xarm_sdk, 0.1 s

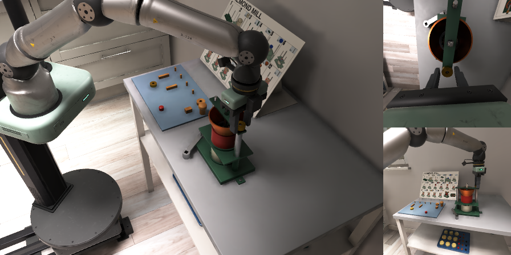R 715 21 205, 0 0 -100, 53 85 0, 35. Camera 821 -591 806, -26 66 -71, 93 36 -1
arm.set_servo_cartesian([715.5, 20.9, 205.1, -179.9, 0.1, 147.8])
arm.set_gripper_position(272)

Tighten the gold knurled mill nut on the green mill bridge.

arm.set_servo_cartesian([715.5, 21.0, 205.2, -179.7, -0.1, 174.8])
